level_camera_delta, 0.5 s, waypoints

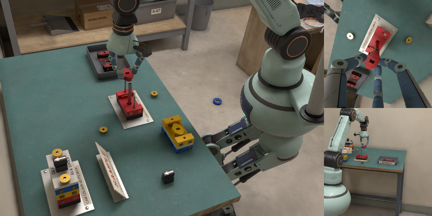R -69 652 863, -1 100 1, -91 0 -41, 25, tips 0 -38 148, 10 6 148, -10 6 147. Camera 796, 6 68 74, 100 -9 0

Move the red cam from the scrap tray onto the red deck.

R509506479499500500485t500507499i497496498m503496498
